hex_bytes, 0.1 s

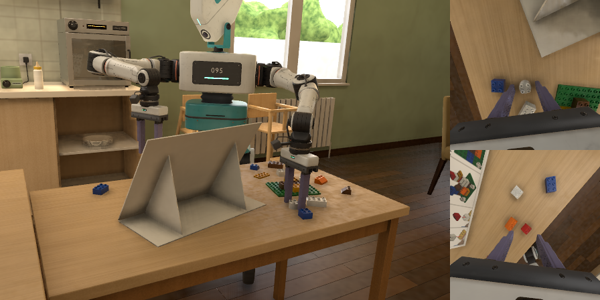R -251 364 1315, 0 100 0, -85 0 52, 62. L 241 463 1140, 0 100 0, -49 0 87, 56. Base. Camera 482, 1 26 97, 100 -4 0

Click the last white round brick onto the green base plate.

8008008008008008008338067FE804800800800DFB800800800
